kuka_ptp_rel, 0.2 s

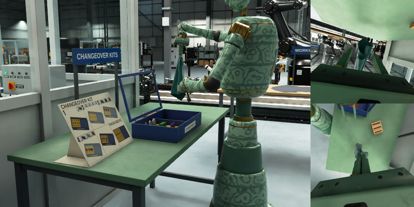R joints 91 55 -76 85 140 -113 138, 498 -300 455, 4 31 -95, 93 34 15, 2. L joints 24 19 -55 89 86 -35 -44, 406 -77 187, 25 -89 -38, 96 27 0, 60. Torso joints 518. Base. Camera -100 2101 504, 31 -93 -17, -95 -32 -1

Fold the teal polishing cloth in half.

R: PTP_REL {A1 0.00, A2 -0.03, A3 0.00, A4 -0.05, A5 0.00, A6 -0.01, A7 -0.02}
R: GRIP(0.0)
L: PTP_REL {A1 0.01, A2 -0.01, A3 0.00, A4 -0.04, A5 0.05, A6 -0.01, A7 -0.04}
